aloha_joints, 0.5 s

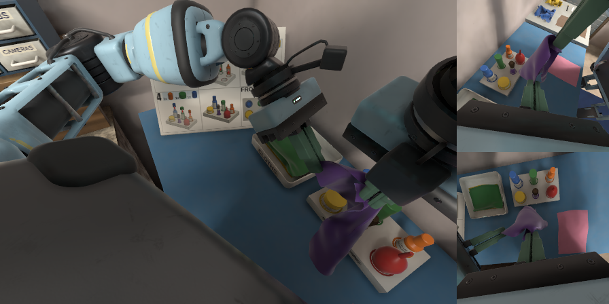R joints 143 17 -82 117 107 -99 124, 371 -33 274, 18 -7 -98, -38 -92 0, 2. L joints 110 45 -71 118 114 -61 -34, 418 38 221, -15 -74 -66, -98 21 -1, 2. Torso joints 369. Base. Head 36 52. Camera 189 44 483, 50 36 -79, 59 -81 0
[1.924, 0.780, -1.248, 2.052, 1.996, -1.066, -0.596, 0.02, 2.497, 0.302, -1.438, 2.045, 1.866, -1.720, 2.157, 0.02, 0.369, 0.000, 0.000, 0.000, 0.629, 0.908]

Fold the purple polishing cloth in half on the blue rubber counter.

[2.026, 0.748, -1.268, 1.981, 2.016, -1.248, -0.623, 0.00, 2.449, 0.313, -1.402, 2.045, 1.830, -1.699, 1.846, 0.00, 0.368, 0.000, 0.000, 0.000, 0.627, 0.908]
